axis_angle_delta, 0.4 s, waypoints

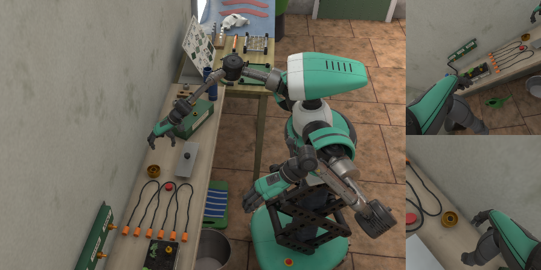R 666 -116 111, 0 -2 -100, 100 -2 0, 71, tips 15 3 124, 24 90 126, 7 90 126, -10 40 66, -21 39 59. L 351 429 335, 0 0 -100, -100 1 0, 96, tips 15 12 123, 21 -106 124, 4 -106 125, -13 -107 122, -28 -104 102. Base. Camera 607 1194 1316, -7 -75 -66, -99 11 -2

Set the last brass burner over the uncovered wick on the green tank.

right position: 4.9 6.4 -4.1; rotation: 0.02 0.01 1.00 28.3; gripper: 7.1; thumb: 0.0 0.0 0.0; index: 0.0 0.0 0.0; middle: 0.0 0.0 0.0; ring: 0.0 0.0 0.0; little: 0.0 0.0 0.0
left position: 0.0 0.0 0.0
base: 0.0 0.0 0.0
